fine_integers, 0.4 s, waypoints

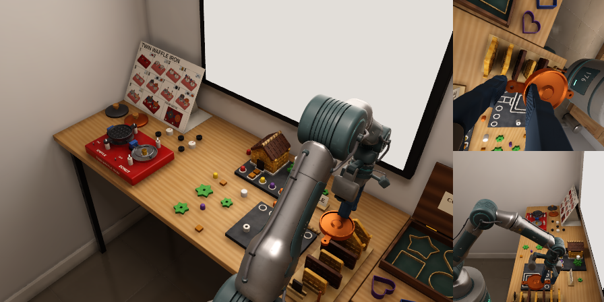R 525 89 213, -30 -5 -95, -94 -16 30, 40. Base. Camera -306 -303 1139, 52 57 -63, 74 -68 0
52532,8863,21311,22155,-18617,-2892,3998,0,0,0

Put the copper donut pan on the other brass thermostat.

51638,8655,20871,21447,-19510,-3036,2173,-5,-20,-2
